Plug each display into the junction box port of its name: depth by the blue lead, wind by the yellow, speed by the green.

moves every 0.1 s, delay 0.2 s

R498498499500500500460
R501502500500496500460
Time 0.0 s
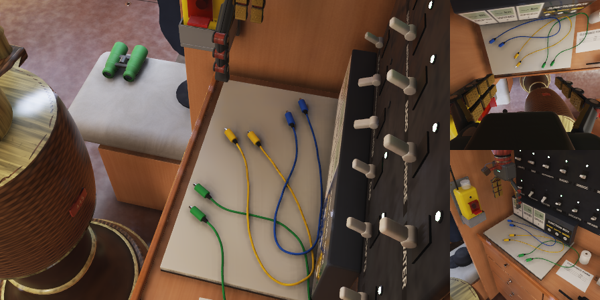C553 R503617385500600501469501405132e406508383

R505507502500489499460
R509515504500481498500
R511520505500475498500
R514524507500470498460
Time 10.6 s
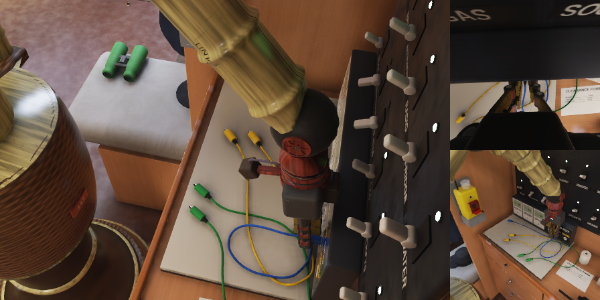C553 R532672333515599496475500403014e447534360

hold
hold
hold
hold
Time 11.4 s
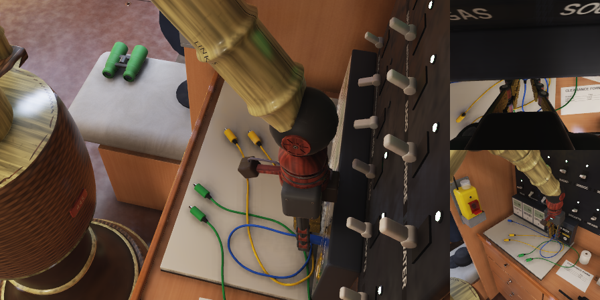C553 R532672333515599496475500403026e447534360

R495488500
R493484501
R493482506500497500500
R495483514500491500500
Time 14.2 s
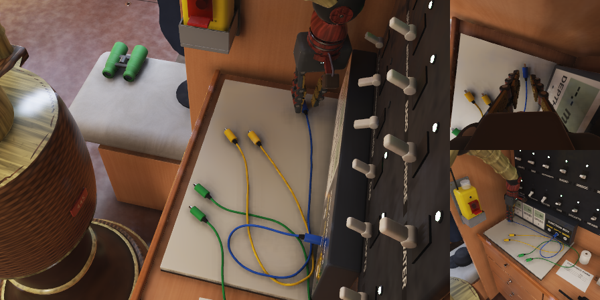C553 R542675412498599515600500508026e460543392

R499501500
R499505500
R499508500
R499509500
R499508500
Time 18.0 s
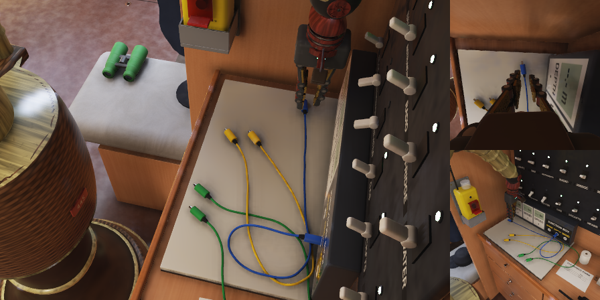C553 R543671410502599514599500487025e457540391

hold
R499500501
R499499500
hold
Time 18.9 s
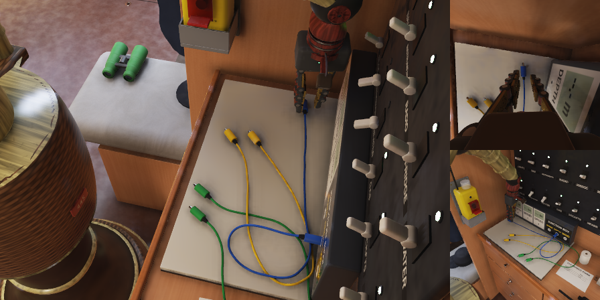C553 R543674411501599514600500495026e459542391

R498510501
R498510500
R498508500501500500474
R498504500
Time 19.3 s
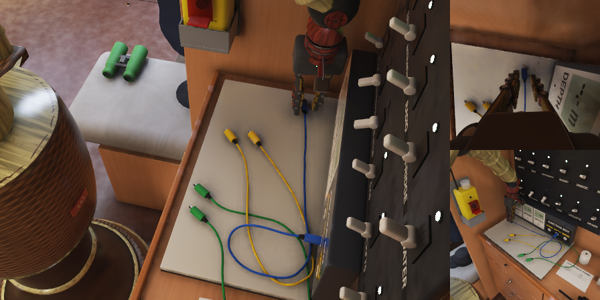C553 R542678412501599514600500495026e460544392

R498501499
R499501499
hold
hold
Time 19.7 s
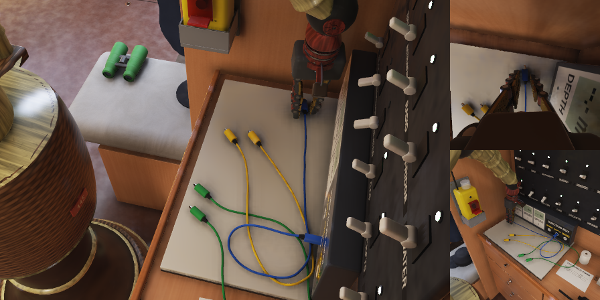C553 R542681412501599515600500494021e461545392

hold
R499496499
R499492499
R499486499
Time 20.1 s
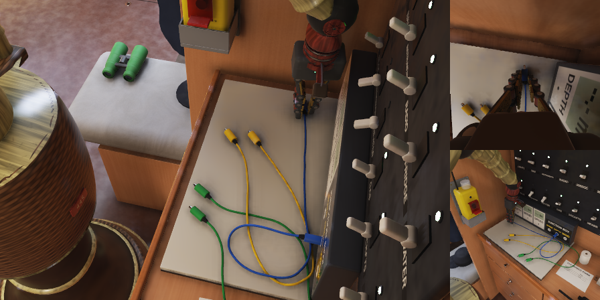C553 R542681412500599515600500495014e461546392

R498482500500501500500
R498481500500507500500
R498482500500514500500
R498483500500521500500
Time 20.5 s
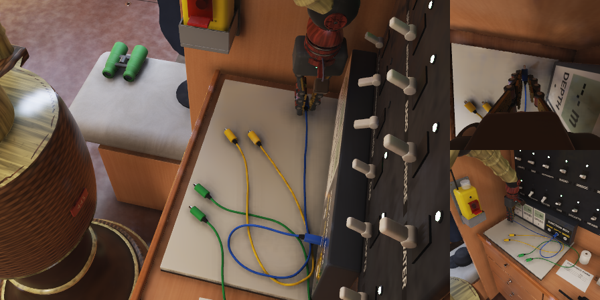C553 R542677412501599515600500494014e459543392

R498485500500527501500
R498487501500532501500
R498489501500535500500
R499491501499537500500
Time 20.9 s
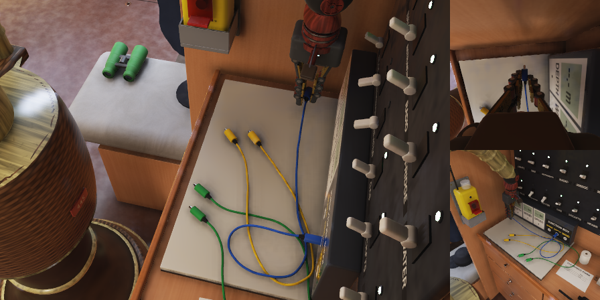C553 R542670412505599514594500466014e455538392

R498493500500538500500
R499496500500538499500
R499498500500539499500
R499501500500538499500
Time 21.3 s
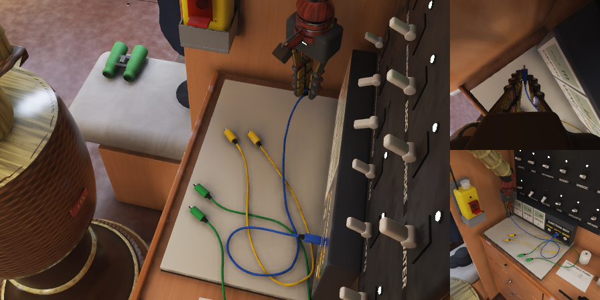C553 R542667413511599510564501423014e452535393

R500503500500537499500
R501505500500534499500
R502505499500530499500
R503505498500525500500
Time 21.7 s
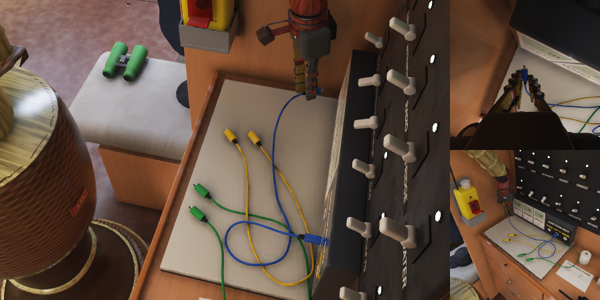C553 R542668413515599502515500401014e450535396

R504504498500519500500
R506503498500511499500
R507501497
R506499497
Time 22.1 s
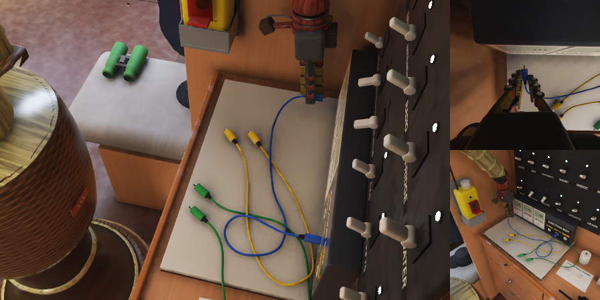C553 R544671413515599497478500402014e453537398

R503498498
R501498499
hold
hold
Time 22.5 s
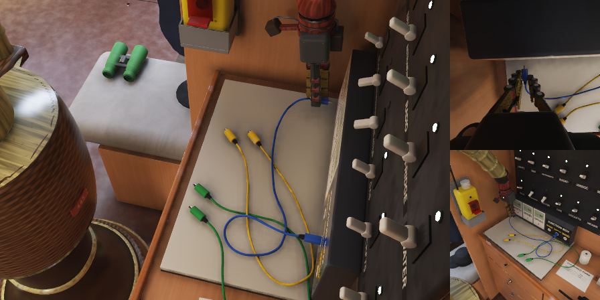C553 R547672412515599496475500403014e455539398

hold
R500499499
R501499498
R503499497
R504498497500501500500
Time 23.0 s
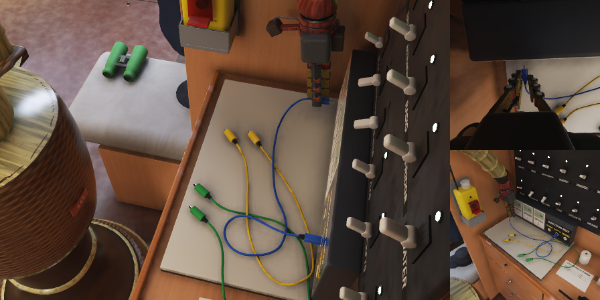C553 R547672412515599496475500403014e455539398

R504498497
R504497498
R504497498
R505497498
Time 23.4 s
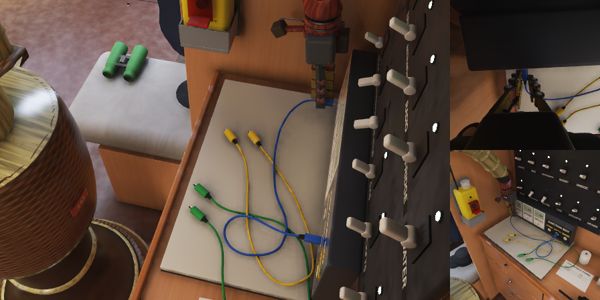C553 R549672411515599496474500403014e456540397

R506497498
R507496497
R508496497
R509496497
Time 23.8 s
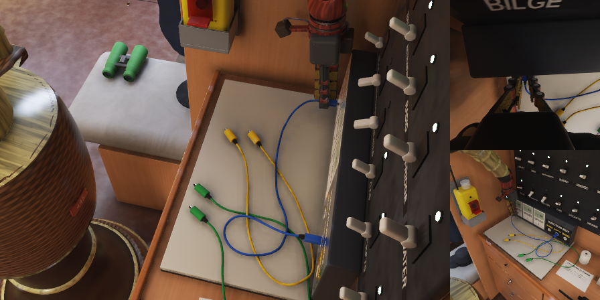C553 R551672411514599496474500403014e458541397

R510496497
R510496497
R510496497
hold
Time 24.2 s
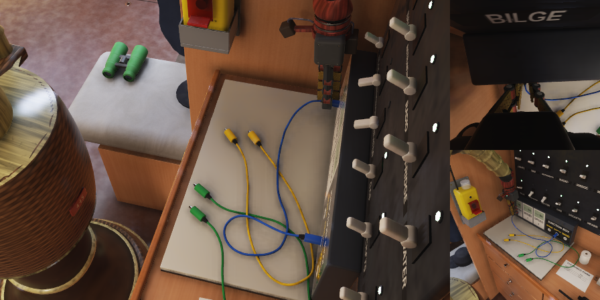C553 R552672410513599496475500403014e459543397

hold
R505497498
R501497499
R499497499
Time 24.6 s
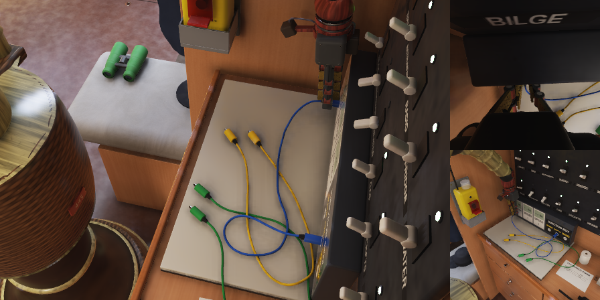C553 R552672410512599496475500403014e460544397

R497498500
hold
hold
R497497499500500500512
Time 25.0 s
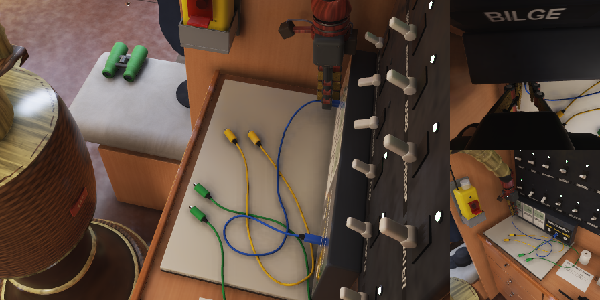C553 R552672410515599496475500403014e459542397

hold
hold
hold
hold
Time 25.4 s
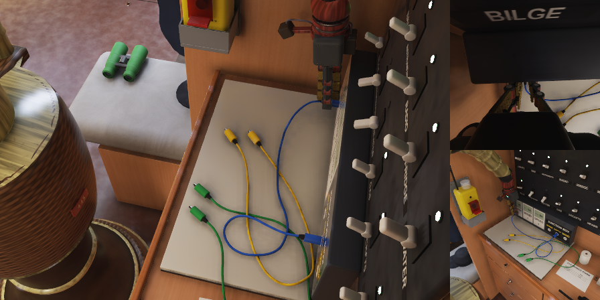C553 R552672410515599496475500403014e458542397

hold
hold
hold
hold
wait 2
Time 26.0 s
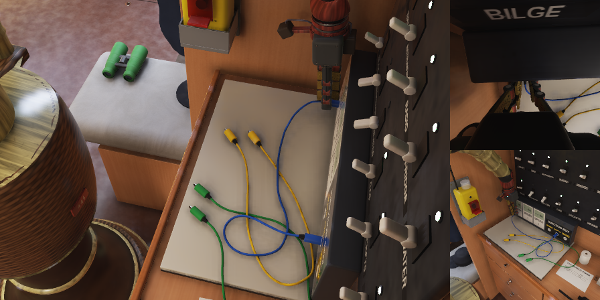C553 R552672410515599496475500403018e458541397

hold
hold
R498494500
R496490500
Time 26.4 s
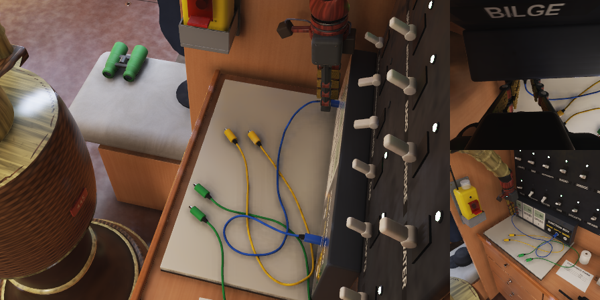C553 R552672410515599496475500403026e458541397

R494484501
R491482500500499500500
R489483498500493500500
R487486496500485500500
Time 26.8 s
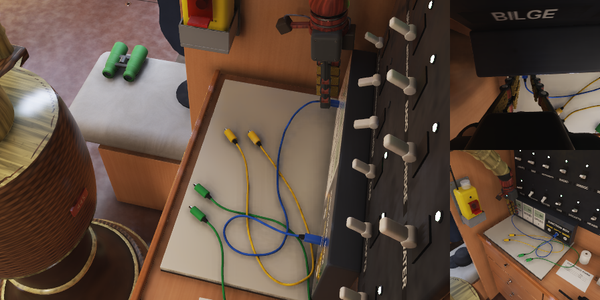C553 R551669411515599496475500403026e456539397

R485489493500478500500
R484490491500473500500
R482493488500468501500
R481495487500465501500
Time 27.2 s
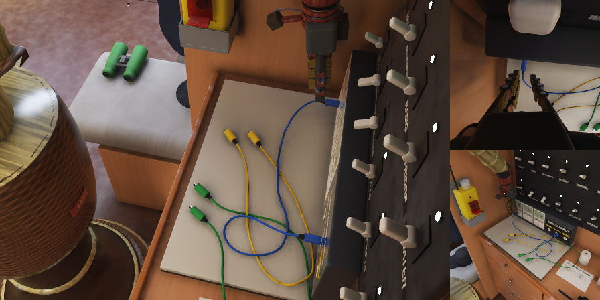C553 R546664409516599499493500400026e450534395

R480497486500463501500
R480499485500461501500
R479501484500461501500
R479501483500461501500
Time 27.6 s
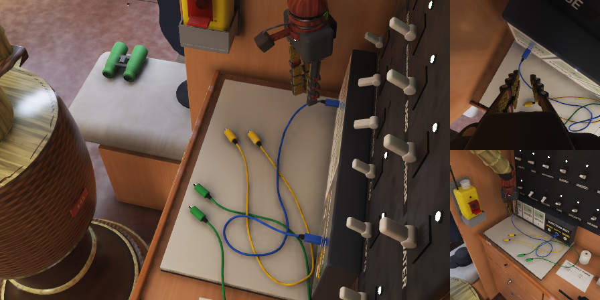C553 R539662405514599506541500409026e446530390

R479502484500461501500
R479504484500461500500
R480505485500461500500
R480506485500461501500
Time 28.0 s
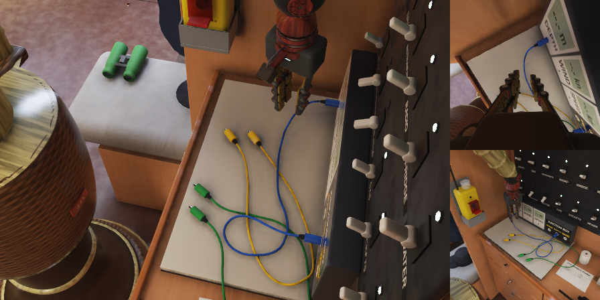C553 R530663398508599513584500445026e443529385

R482507486500461501500
R483509487500463500500
R485510490500466500500
R486510492499470500500
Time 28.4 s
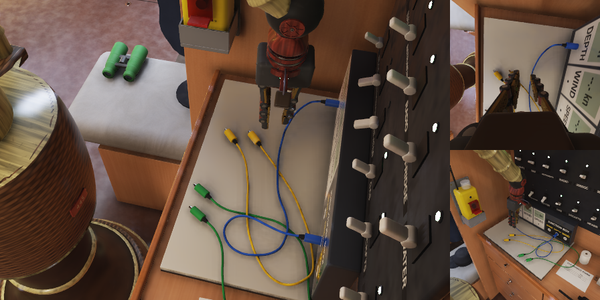C553 R523666392500599515600500498026e443529382

R489509494499475500500
R490508497500481500500
R493507500500489500500
R495506501500496500500
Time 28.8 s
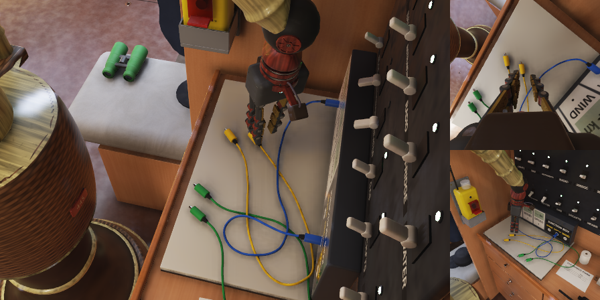C553 R517671389494599513591500541026e445531381

R497503502
hold
hold
hold
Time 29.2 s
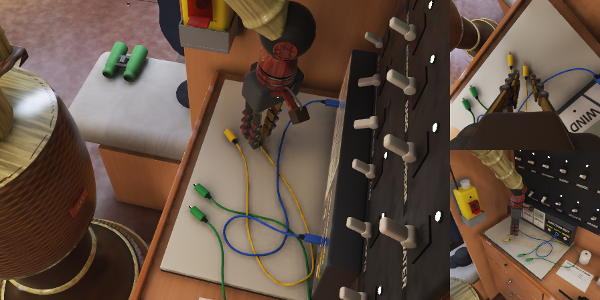C553 R516674389492599513587500550026e446532382

R499502501
R499505502500501500500
R499509503
R499510502
R498510500
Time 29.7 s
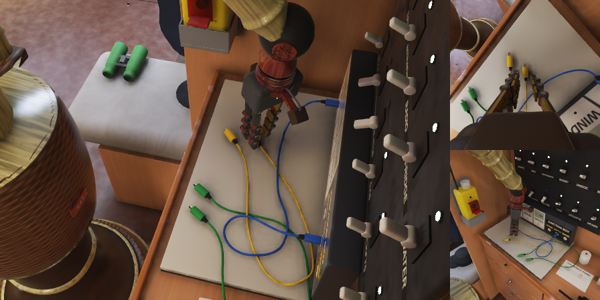C553 R516676390492599513587500549026e447533382

R498508499500500499474
R499504499
R498502500
hold
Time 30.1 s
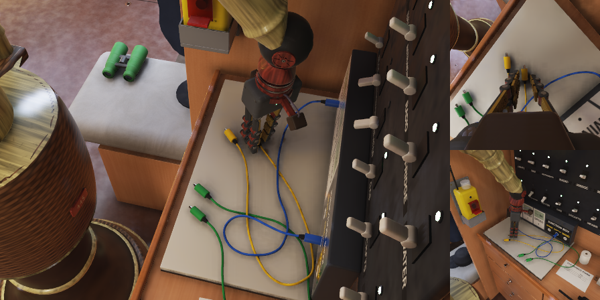C553 R516680391493599513587500549026e449535382

hold
R500500500501500500500
hold
hold
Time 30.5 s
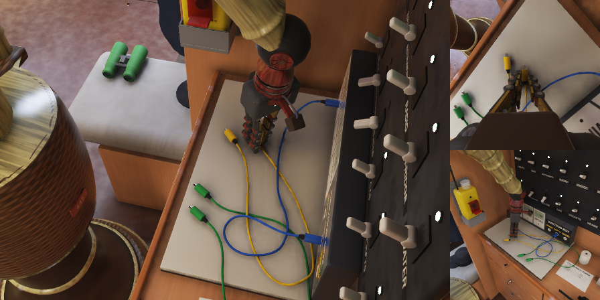C553 R516681391493599512587500549014e449536382

R499495499
R499491499
R499486499
R498483500500501500500
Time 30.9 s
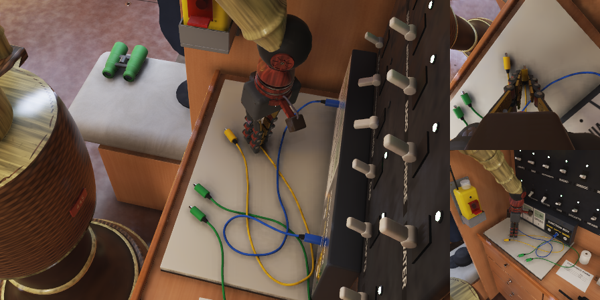C553 R516681391493599513587500549013e449536382

R500481500500507500500
R502482500500514500500
R505483500500522500500
R507484500500527500500
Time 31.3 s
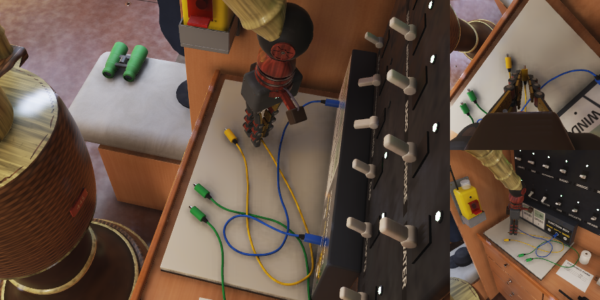C553 R516675391493599513589500546013e446533382

R508486500500532500500
R508487500500535500500
R509489500500537500500
R510490500500538500500
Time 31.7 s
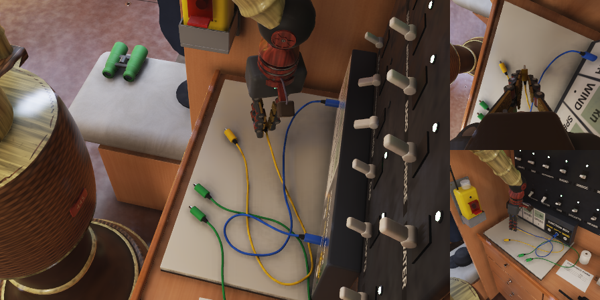C553 R519669391498599515600500510013e443529382

R511493500500538500500
R512494499500539500500
R512496499500539500500
R511498499500539499500
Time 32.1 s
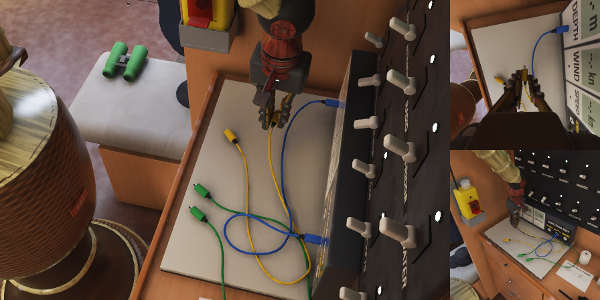C553 R524665391506599513590501457013e441528382

R511500500500539499500
R512501500500539499500
R512503499500538499500
R512505499500536499500
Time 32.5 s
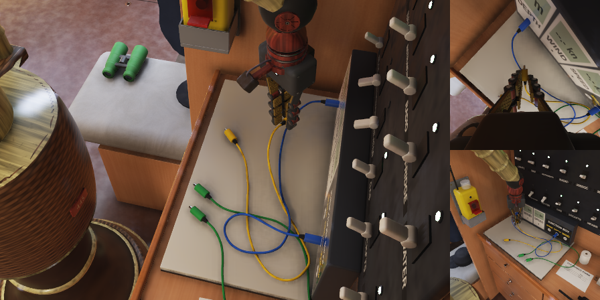C553 R529665391512599508553501415013e442528384

R511507498500534499500
R510507498500530499500
R509509498499525499500
R509507498499519499500
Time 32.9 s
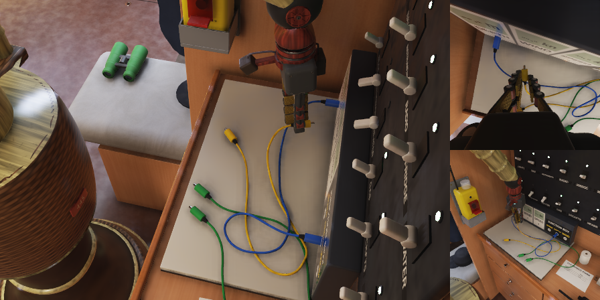C553 R535668391515599501503500400013e445530386

R509505498500511499500
R508502497
R506499497
R503499498
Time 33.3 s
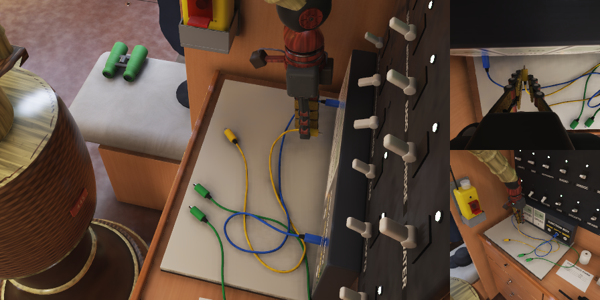C553 R539672390515599496476500403013e450534387

R501498499
R500498499
hold
hold
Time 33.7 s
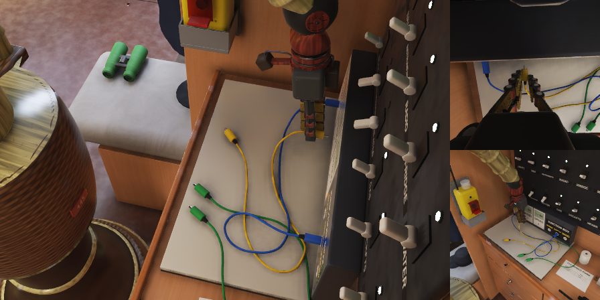C553 R541672389515599496475500403013e451535387

hold
R500498499
R501498498500500501500
R503498497
R504498498
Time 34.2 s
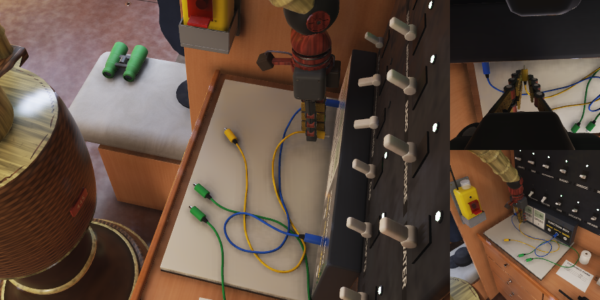C553 R542672389515599496475500403013e451535387

R504498498
R504498498
R504498498
R504497498
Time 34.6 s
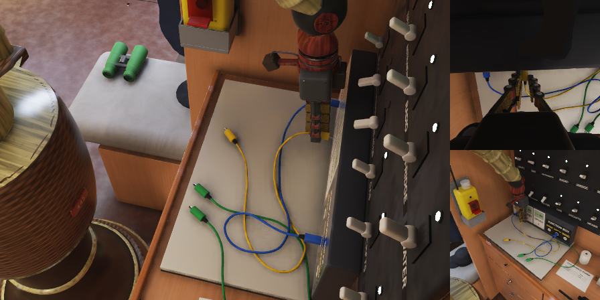C553 R544672388514599496475500403013e453536387

R505496498
R507496497
R508495497
R509495497
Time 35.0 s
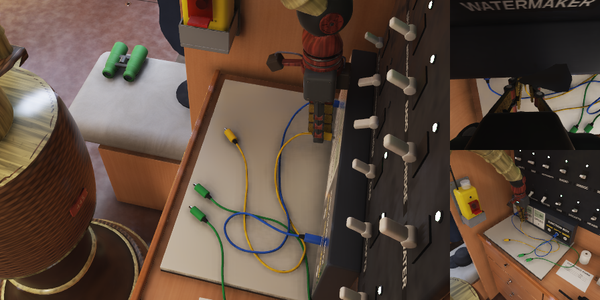C553 R545672388513599496475500403013e454537386

R511496496
R512496496
R509496496
R509495497
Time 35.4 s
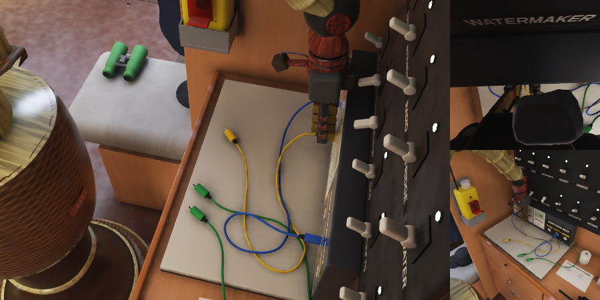C553 R547672388512599497476500403014e456539386

hold
hold
R505496498
R502496498
R499497499
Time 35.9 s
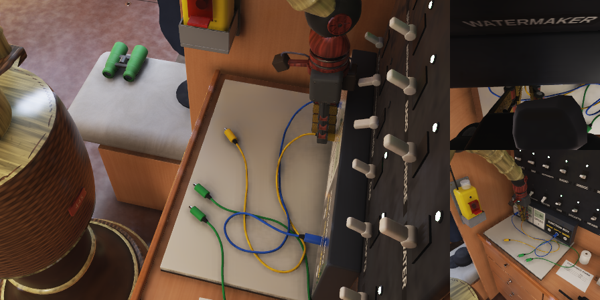C553 R547672388512599497476500403013e457539386

R498497499
R497497499
hold
hold
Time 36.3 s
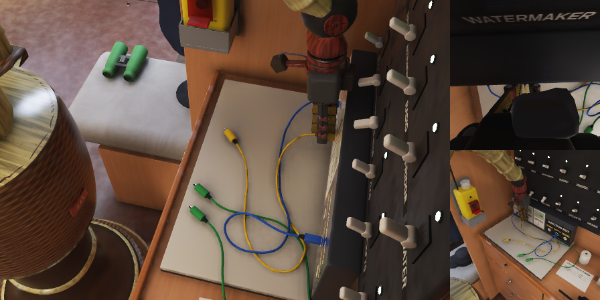C553 R546672388514599497476500403013e455538386

R498497499500501499512
hold
hold
hold
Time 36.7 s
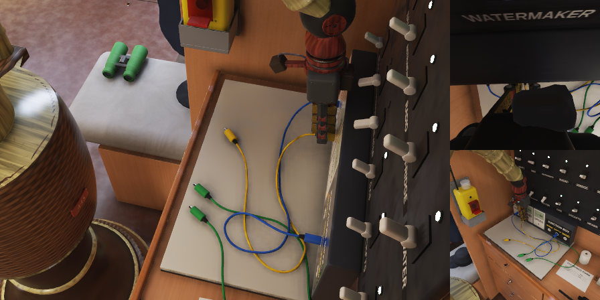C553 R546672388514599496475500403013e454538386

hold
hold
R498496500
R497492500
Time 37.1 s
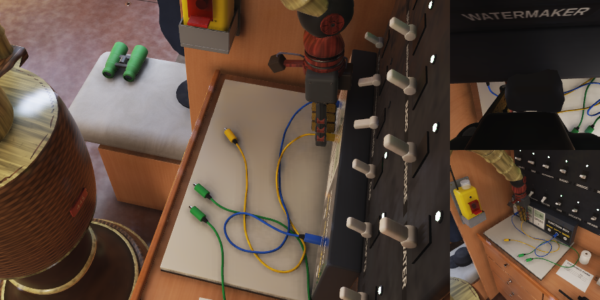C553 R546672388515599496475500403026e454537386

R495487500
R493483501
R490482501500496500500
R487484501500489500500
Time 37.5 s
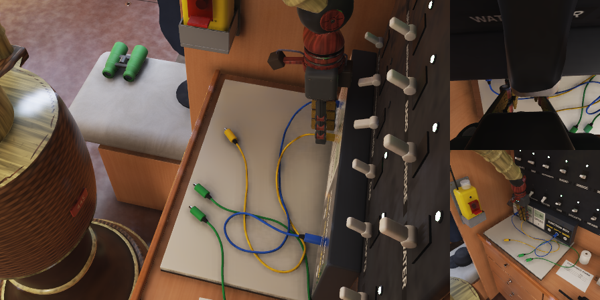C553 R545670388515599496475500403026e453536386

R484487500500481501500
R481490500500475501500
R480492500500470501500
R478495500500467500500
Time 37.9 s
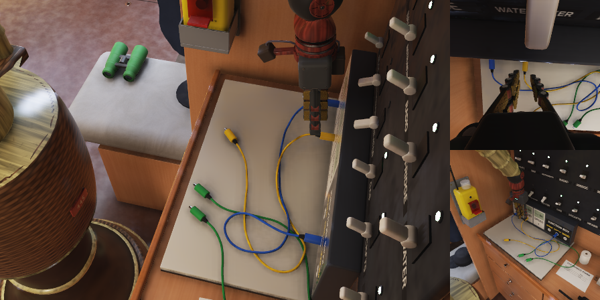C553 R541664389515599498489500401026e447531386

R477496500500464500500
R475498499500462501500
R474500499500461501500
R474501499500461501500
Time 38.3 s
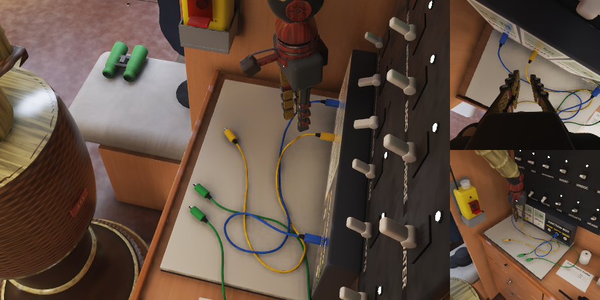C553 R532662389515599505535499406026e441527384

R475502500500461501500
R475503500500461501500
R475505500500461501500
R476505499500461500500
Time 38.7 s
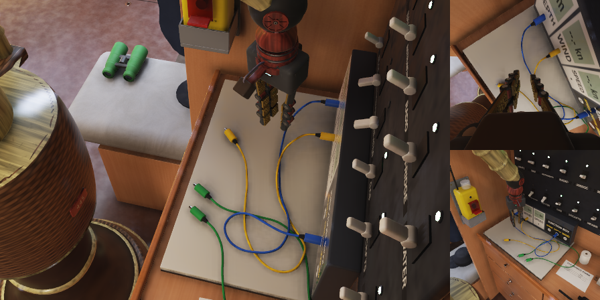C553 R522663389509599511580500440026e437525382

R477507499500461501500
R479508500500462501500
R482508500501465500500
R484509500501468500500
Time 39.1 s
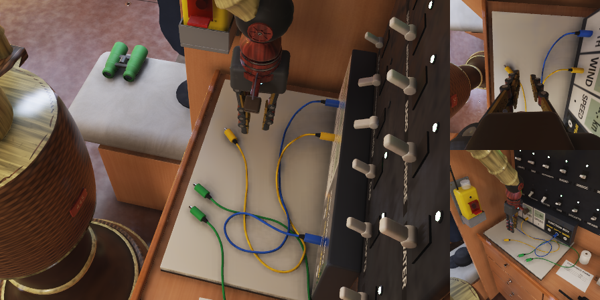C553 R512666389501599514600500492026e436525381

R486510501500472500500
R488510502500477500500
R491508503500485500500
R494506503500493500500
